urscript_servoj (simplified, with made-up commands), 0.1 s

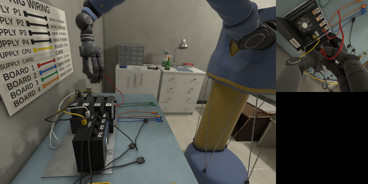R joints 149 56 85 73 70 38 79, 183 -1069 1022, 25 15 -96, 51 82 26, 0, tips 0 -6 176, 15 12 179, -15 2 176. Torso joints 684. Base. Camera 787 -902 1231, -91 9 -41, 7 100 7
servoj([2.6074, 0.9747, 1.4752, 1.2824, 1.2284, 0.6605, 1.3872])
rq_move(255)
set_thumb([0.000, -0.006, 0.176])
set_index([0.015, 0.012, 0.179])
set_middle([-0.015, 0.002, 0.176])
set_torso([0.684])
set_base([0.000, 0.000, 0.0000])

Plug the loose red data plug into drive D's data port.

servoj([2.5908, 0.9576, 1.5488, 1.2522, 1.2027, 0.6822, 1.4405])
set_thumb([0.000, 0.008, 0.168])
set_index([0.015, -0.005, 0.172])
set_middle([-0.015, -0.007, 0.172])
set_base([0.000, 0.000, -0.0002])
